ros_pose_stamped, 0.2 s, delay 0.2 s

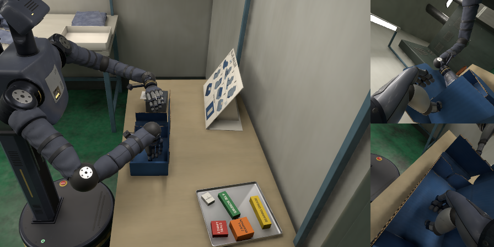R 496 -110 801, 1 -22 -98, -1 98 -22, 27, tips 15 25 124, 20 67 125, 4 69 125, -12 68 121, -27 71 109. L 509 64 943, 26 -75 -61, 0 63 -78, 54, tips 16 -12 125, 21 -81 125, 4 -82 126, -12 -82 122, -28 -84 109. Base. Camera 574 -1066 1780, 6 78 -63, 100 -4 4
right_pose: {position: {x: 0.4964, y: -0.1100, z: 0.8011}, orientation: {x: -0.006, y: 0.994, z: -0.111, w: 0.003}}
right_gripper: {position: 0.0272}
right_thumb: {thumb_x: 0.0152, thumb_y: 0.0255, thumb_z: 0.1241}
right_index: {index_x: 0.0204, index_y: 0.0667, index_z: 0.1248}
right_middle: {middle_x: 0.0042, middle_y: 0.0686, middle_z: 0.1252}
right_ring: {ring_x: -0.0123, ring_y: 0.0683, ring_z: 0.1212}
right_little: {little_x: -0.0274, little_y: 0.0708, little_z: 0.1092}
left_pose: {position: {x: 0.5088, y: 0.0639, z: 0.9431}, orientation: {x: -0.059, y: 0.894, z: -0.428, w: 0.120}}
left_gripper: {position: 0.0544}
left_thumb: {thumb_x: 0.0156, thumb_y: -0.0119, thumb_z: 0.1246}
left_index: {index_x: 0.0213, index_y: -0.0809, index_z: 0.1255}
left_middle: {middle_x: 0.0041, middle_y: -0.0816, middle_z: 0.1256}
left_ring: {ring_x: -0.0124, ring_y: -0.0816, ring_z: 0.1220}
left_little: {little_x: -0.0275, little_y: -0.0837, little_z: 0.1091}
base: {forward: 0.0000, left: 0.0000, turn_left: 0.000}

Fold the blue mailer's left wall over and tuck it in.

right_pose: {position: {x: 0.4970, y: -0.1123, z: 0.7842}, orientation: {x: -0.003, y: 0.993, z: -0.122, w: 0.000}}
right_gripper: {position: 0.0453}
right_thumb: {thumb_x: 0.0153, thumb_y: 0.0253, thumb_z: 0.1241}
right_index: {index_x: 0.0193, index_y: 0.0930, index_z: 0.1258}
right_middle: {middle_x: 0.0040, middle_y: 0.0778, middle_z: 0.1278}
right_ring: {ring_x: -0.0122, ring_y: 0.0680, ring_z: 0.1211}
right_little: {little_x: -0.0274, little_y: 0.0710, little_z: 0.1092}
left_pose: {position: {x: 0.5123, y: 0.1591, z: 0.9242}, orientation: {x: -0.053, y: 0.917, z: -0.376, w: 0.123}}
left_gripper: {position: 0.0549}
left_thumb: {thumb_x: 0.0154, thumb_y: -0.0119, thumb_z: 0.1246}
left_index: {index_x: 0.0213, index_y: -0.0811, index_z: 0.1255}
left_middle: {middle_x: 0.0040, middle_y: -0.0815, middle_z: 0.1255}
left_ring: {ring_x: -0.0124, ring_y: -0.0814, ring_z: 0.1220}
left_little: {little_x: -0.0275, little_y: -0.0835, little_z: 0.1091}
